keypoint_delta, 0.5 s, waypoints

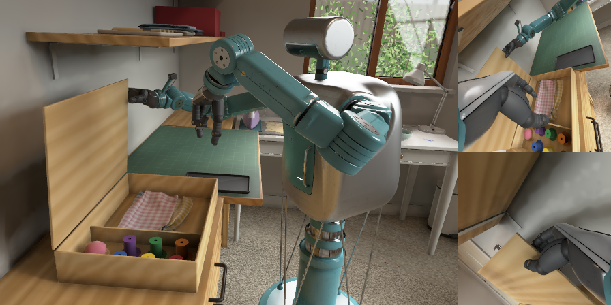R -307 199 1054, -7 0 -100, -99 -9 7, 15, tips 15 32 124, 24 62 125, 6 62 125. L -44 229 790, 0 100 0, 60 0 -80, 31, tips 15 -15 125, 15 -79 125, 7 -43 74. Base. Camera 532, 1 32 95, 100 -4 0

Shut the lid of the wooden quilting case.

R534505497496503500507497499t500500500i499499500m500500500 L500500500503500496497500504t500500500i500500500m500500500 B500500500
